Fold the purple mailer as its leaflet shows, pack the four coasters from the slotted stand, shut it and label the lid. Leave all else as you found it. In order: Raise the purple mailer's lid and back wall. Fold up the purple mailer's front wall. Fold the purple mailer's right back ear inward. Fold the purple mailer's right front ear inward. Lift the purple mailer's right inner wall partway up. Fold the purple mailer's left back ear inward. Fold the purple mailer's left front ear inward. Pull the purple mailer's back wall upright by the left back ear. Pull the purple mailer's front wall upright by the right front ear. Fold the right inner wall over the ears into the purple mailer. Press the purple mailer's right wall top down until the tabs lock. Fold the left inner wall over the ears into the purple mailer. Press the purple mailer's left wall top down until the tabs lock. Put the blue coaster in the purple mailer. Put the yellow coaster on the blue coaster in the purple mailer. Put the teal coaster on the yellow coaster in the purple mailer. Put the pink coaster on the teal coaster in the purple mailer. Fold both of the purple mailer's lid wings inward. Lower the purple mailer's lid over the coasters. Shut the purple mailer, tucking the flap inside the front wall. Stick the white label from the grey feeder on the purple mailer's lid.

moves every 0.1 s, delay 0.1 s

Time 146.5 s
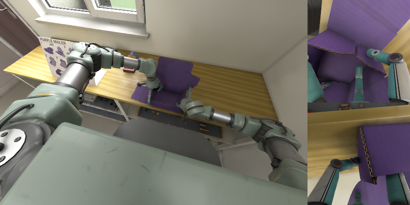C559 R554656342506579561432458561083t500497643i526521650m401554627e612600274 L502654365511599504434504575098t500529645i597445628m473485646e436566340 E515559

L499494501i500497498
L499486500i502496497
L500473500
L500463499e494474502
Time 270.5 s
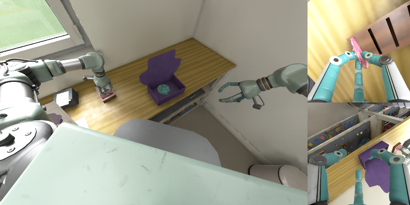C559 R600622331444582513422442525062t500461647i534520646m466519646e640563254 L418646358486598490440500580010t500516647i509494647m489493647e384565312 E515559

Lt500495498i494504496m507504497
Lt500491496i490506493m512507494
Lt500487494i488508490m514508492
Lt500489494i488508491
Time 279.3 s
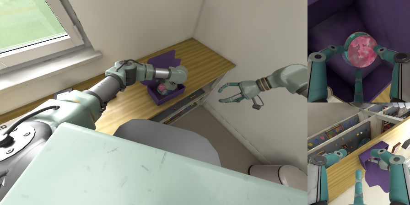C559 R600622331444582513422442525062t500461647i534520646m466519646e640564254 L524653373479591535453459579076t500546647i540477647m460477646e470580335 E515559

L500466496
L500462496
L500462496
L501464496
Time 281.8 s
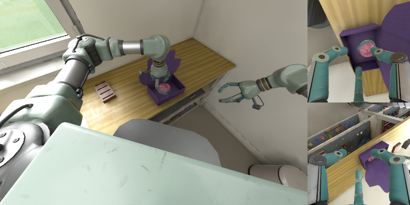C559 R600622331444582513422442525062t500461647i534520646m466519646e640564254 L507618357509599507422502562061t500539647i533481647m467481647e430560340 E515559

L472479494489486485500
L471479497489486485500
L469480499489487485500
L468481501489487485500
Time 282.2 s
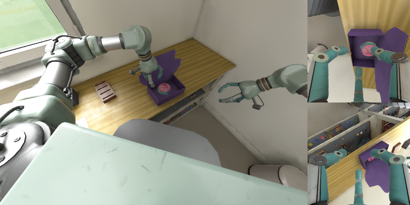C559 R600622331444582513422442525062t500461647i534520646m466519646e640564254 L498611355526596497415524546062t500539646i533481647m466480647e414560334 E515559

L467483503489486485500
L467484504489486485500
L465484505489487485500
L460481507490488487500
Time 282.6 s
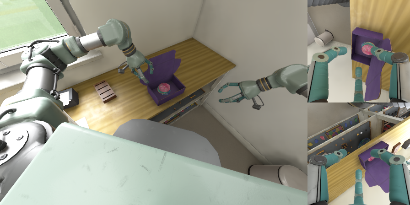C559 R600622331444582513422442525062t500461647i534520646m466519646e640564254 L488605356544589491415545528062t500539646i533481647m466480647e399561326 E515559

L457479508492490489500
L467484506495494493500
L482491502
hold
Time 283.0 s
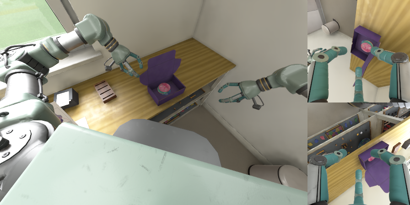C559 R600622331444582513422442525062t500461647i534520646m466519646e641564254 L476599359556582489419557514062t500539646i533481647m466480647e390560319 E515559

hold
hold
hold
hold
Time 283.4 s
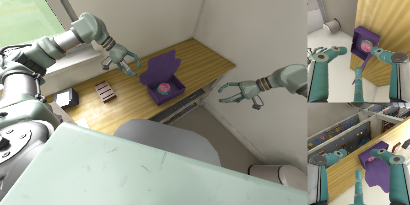C559 R600622331444582513422442525062t500461647i534520646m466519646e640564254 L475599359556582488419557514062t500539646i533481647m466480647e390560319 E515559

B501498502
B502491509
B505482520
B508472531
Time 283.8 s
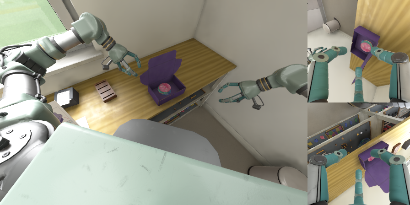C559 R601622331444582513422443525062t500461647i534520646m466519646e641564253 L475599359556582488419557514062t500539646i533481647m466480647e391560320 E515559

B510463540
B513455549
B515448557
B517443563
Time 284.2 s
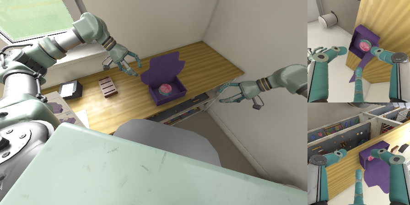C559 R601622332444582513422442525062t500461647i534520646m466519646e641564254 L476599359556582488419557514062t500539646i533481647m466480647e391560320 E515559

B519439567
B521436570
B521435572
B520435572
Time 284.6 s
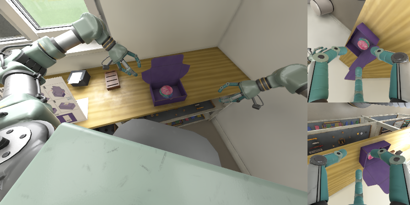C559 R600622332444582513422442525062t500461647i534520646m466519646e640564255 L475599359556582488419557514062t500539646i533481647m466480647e390560320 E515559

B520437570
B519440567
B517445562
B515450555
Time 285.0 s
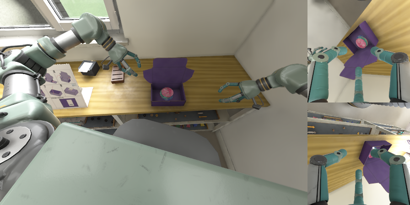C559 R600622332444582513422442525062t500461647i534520646m466519646e639564254 L475599359556582488419557514062t500539646i533481647m466480647e389560319 E515559

B513457547
B510465538
B507475528
B504484518
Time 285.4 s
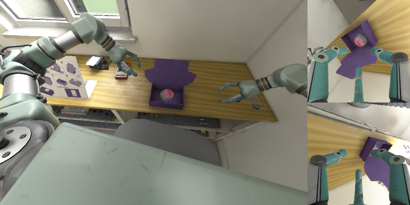C559 R599623331444582513422442525062t500461647i534520646m466519646e639564254 L474599359556582488419557514062t500539646i533481647m466480647e388560319 E515559

hold
hold
hold
hold
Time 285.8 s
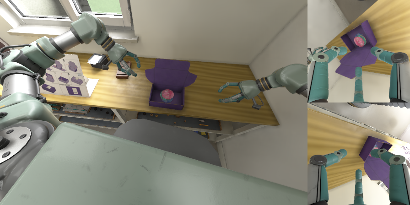C559 R600622331444582513422443525062t500461647i534520646m466519646e641564254 L475599359556582488419557514062t500539646i533481647m466480647e390560319 E515559

hold
hold
hold
hold
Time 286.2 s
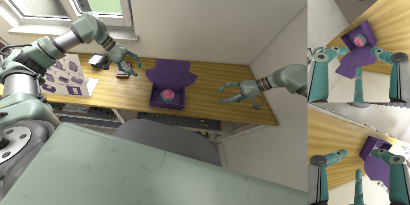C559 R600622331444582513422442525062t500461647i534520646m466519646e640564254 L475599359556582488419557514062t500539646i533481647m466480647e390560319 E515559

hold
hold
R488489516500498500500 L508499518
R478480533501497500500 L516499537
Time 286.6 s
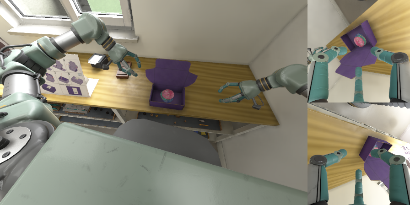C559 R600622332444582513422443524062t500461647i534520646m466519646e640564255 L475599360556582488419557514062t500539646i534481647m466480647e391560320 E515559

R469473547501495500500 L524499551501500500500
R467473550501495499500 L524499555
R466472550501494499500 L524498555501500499500
R466471548502494499500 L522497550
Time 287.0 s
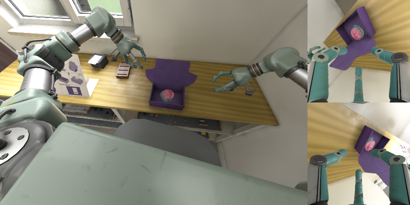C559 R589613349443582510420443519062t500461647i534520646m466519646e631561272 L483599378556582488419557514062t500539646i533481647m466480647e406561330 E515559

R466470548502494500500 L516497534
R467470548502495500500
R467470548502496499500
R468472545502497499500
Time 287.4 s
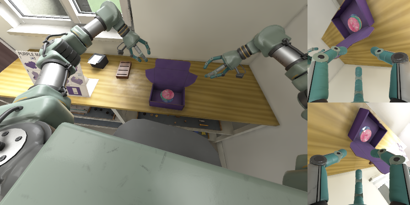C559 R577603366443582507419442513062t500461647i534520646m466519646e616556291 L487599387556582488420558515062t500539646i533481647m466480647e416560335 E515559

R476480531501498499500
R488490515
hold
hold
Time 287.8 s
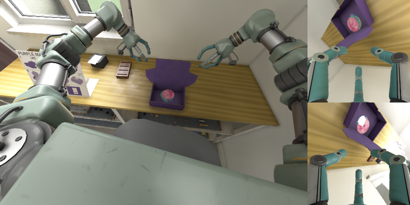C559 R572598375443582507418443511062t500461647i534520646m466519646e606553299 L488599387557582489420558515062t500539646i533481647m466480647e416560334 E515559

hold
hold
hold
R499499497
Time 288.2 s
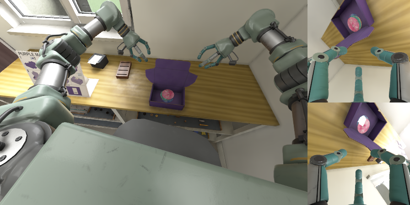C559 R572598375443582507419443511062t500461647i534520646m466519646e606553299 L487599387557582489420558515062t500539646i533481647m466480647e416560335 E515559

hold
hold
hold
R493509498 L508509497
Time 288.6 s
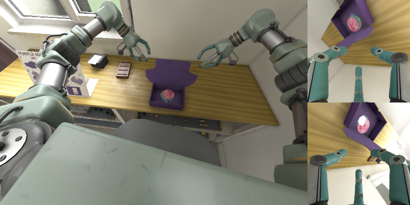C559 R572598374443582507419443511062t500461647i534520646m466519646e606553299 L488599387557582489420558515062t500539646i533481647m466480647e416560335 E515559

R485520499 L515520496
R479529500 L521529495
R478530501 L522530496
R478530501 L522530495
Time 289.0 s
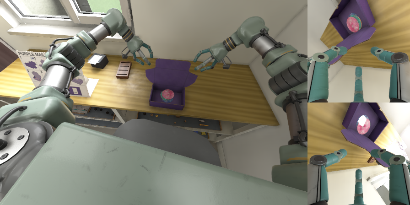C559 R566607375443582507419443511062t500461647i534520646m466519646e604558300 L493607387557582489420558515062t500539646i533481647m466480647e419565335 E515559

R480528500500501501500 L520528495500499500500
R486520499496507501500 L513519495497493501500
R494509498493513501500 L506509496493487502500
R500501497490518501500 L500501498490482502500
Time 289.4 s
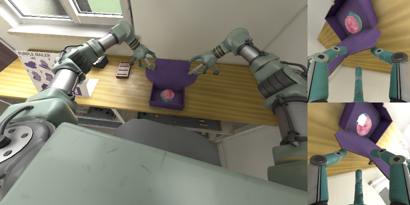C559 R561615376443582507420443518062t500461647i534520646m466519646e602563300 L499615385556582489418557507062t500539646i533481647m466480647e422569335 E515559

R502498496489519501500 L498499498489481502500
R502499496488519502500 L497499497488481502500
R502500495487519502500 L497499496488481502500
R502500494487519502500 L497499496487481502500
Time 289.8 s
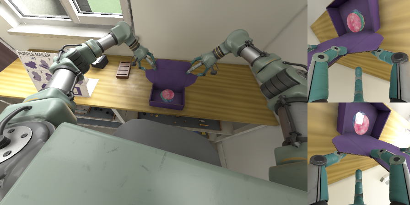C559 R561615375443582509428446544062t500460647i534519646m466519646e604562299 L498615385557582491418554481062t500539646i534481647m466480647e420568335 E515559

R502500493487519502500 L497500495487481502500e498493501
R501500493487519502500t500501499 L497500494487481502500
R501501493487519502500 L498501493487481502500
R500501492487519502500 L498501493487481502500i498498500
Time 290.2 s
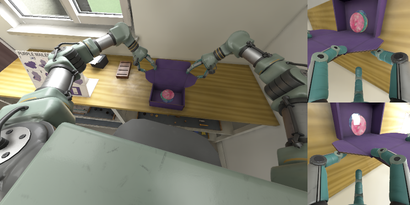C559 R562616373444582509442453567063t500461646i536518646m466519646e606561298 L497616384557582491424547455062t500539646i536482647m466480647e417566334 E515559

R499501492487519502500i497502500 L499502493487481502500t500500501
R497503491487519502500i496502500 L501503491487481502500i497498500
R494504490488518502500 L503504489487482502500
R489504489492513501500t500499501 L508505486491488502500i497497499
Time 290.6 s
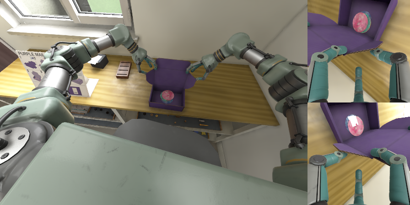C559 R561617371443582509460463584061t500463646i535518646m466519646e609560296 L497617382557582491436537432061t500537647i535481647m466480647e416565334 E515559

R485505489497505501500t500498501i497503500 L512504484496495501500t500502500
R481503489503495500500e499500501 L515503483504505500500t500503500i498497500
R479502490508488499500t500498501i498503501e498504500 L517501484509512498500
R479500491512483498500t500498501i499502501e496505503 L517500485512517498500
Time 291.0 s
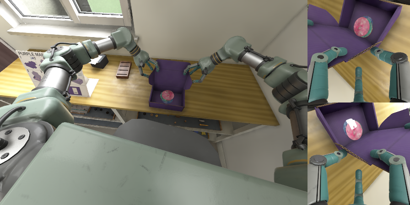C559 R556618368443582509459463584062t500460647i532520646m466519646e610560295 L500619377556582491436537433062t500540647i532479646m466480647e415566334 E515559

R481499493513481498500e495508502 L516499487513519498500i501500500
R483499494514481498500t500501500i502499500e495507503 L515498489513520498500i502502500
R484499494514481498500t500502500 L515499489514520497500t500498500
R485500494514480498500 L513499490514519497500
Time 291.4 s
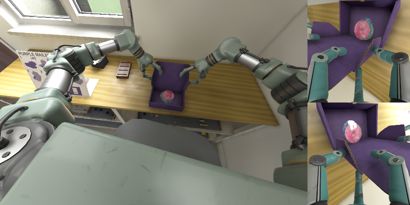C559 R550618366444582509442453566063t500459647i533520647m466519646e610562295 L505619373556582491424547455063t500541647i534480646m466480647e417568334 E515559

R488501493513481498500 L510500491513518497500t500497500
R492501495509486499500t500502499 L506500494509513498500
Rt500502499 Lt500497500
Rt500502500i500499500
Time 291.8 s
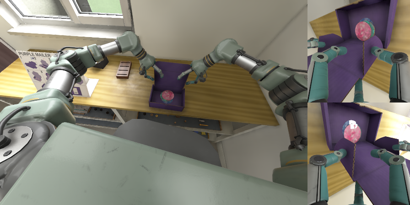C559 R548619365444582509431448550062t500460646i533520647m466519646e610564295 L508619371556582491419553473062t500540647i534480646m466480647e418570334 E515559

hold
hold
hold
hold
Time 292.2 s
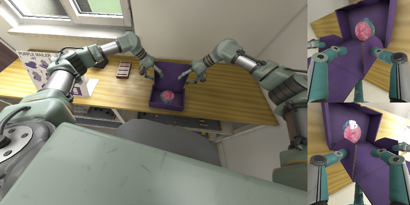C559 R548619365444582509431448549062t500461647i534519647m466519646e610564295 L508619371556582491419553474062t500539647i534480646m466480647e418570334 E515559

R498501494504500500500 L499502489507501499500t500498499
R497503488507500499500 L498505480512501498500
R496504483509500499500 L498504479511501498500
R496504481510500499500 L499502486507501498500
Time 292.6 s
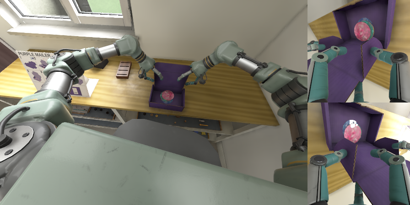C559 R547619362445582514430446546061t500461647i534519647m466519646e614565292 L507620367557582498420556480061t500538646i534480646m466480647e413571331 E515559

R496507480513500498500 L499504488509501498500t500500501
R496511479518500497500 L498509484515500497500
R496514478521500497500 L497513479520500497500
R496514477522500497500 L497514477522500496500
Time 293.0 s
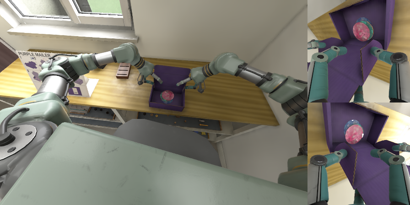C559 R546623356448580529428440536062t500462647i534519647m466520646e621568284 L506623362559580510421560489062t500538647i534480646m466480647e407575327 E515559

R495514477522500497500e516521473 L497514477523500496500t500501500
R496515479523499497500 L497515479523500496500
R496516481523499497500t500500499 L498516480522500496500m501501499
R496517482523500497500 L498517482522500496500
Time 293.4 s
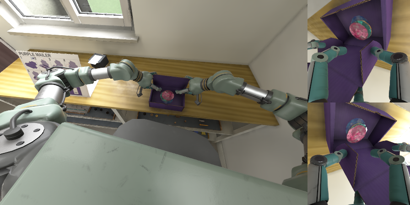C559 R545628350450571549426436518062t500462647i534519647m465520646e626577274 L505628356563572531424564506062t500539647i534480646m466480647e401584320 E515559

R496518483523500497500m501499500 L498519483522500496500
R497519484523500496500 L498520484523500496500m501501500
R497520486523500496500m502499500 L498521486523500496500
R498520488521500496500 L498520488522500496500
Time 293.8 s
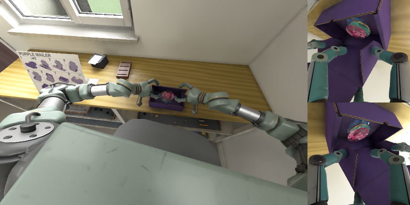C559 R544634345453558567423436501062t500461646i534519647m465519647e626593262 L505635352566558548427564523062t500539647i534480646m466480646e397597309 E515559

R499515492515500498500t500501501 L499514491515500497500m501501500
L499508495
R500502499m502500500 L500502499503500499500
hold
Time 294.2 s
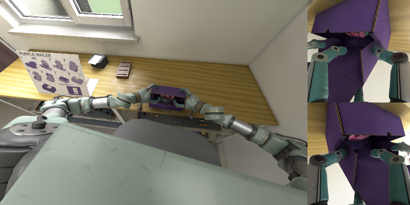C559 R544638343454549573422438493062t500460647i534519647m466519647e625601255 L504638350567549555428562532063t500540647i534480646m466481646e397603302 E515559

Lt500498499
Rm502500500
R501498499t500497500i503502500m499502500
R509493497498500500500t500487500i511506500m490507500
R519487495496500500500t500476499i518510500m480513500
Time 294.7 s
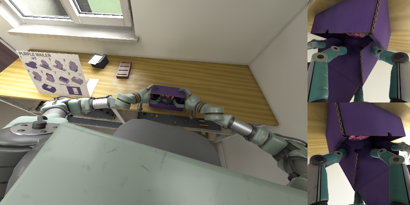C559 R544638343454550573422438493065t500459647i535520647m465520647e625600255 L504638350567549555428562532062t500539646i534480646m466481646e397604302 E515559

R527484494495500501500t500472497i521512499m477513499 Lt500499500
R531485493495500501500t500480498i515509499m485508499 Lm502501500
R532486492496500501500t500494500
R530485492496500500500t500502502 Lt500499501
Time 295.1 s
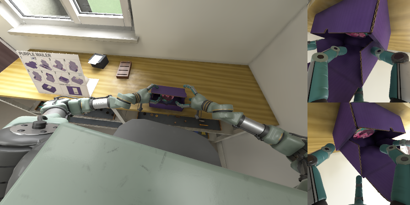C559 R553634341454553571422437496118t500429645i556532647m443533646e633590252 L504638350567549555428562532062t500539646i534480646m466480647e397603302 E515559

R515477489496498496500
R498467486494495491500
R486461484493492487500t500501500
R483461484491491484500 Lm502501500
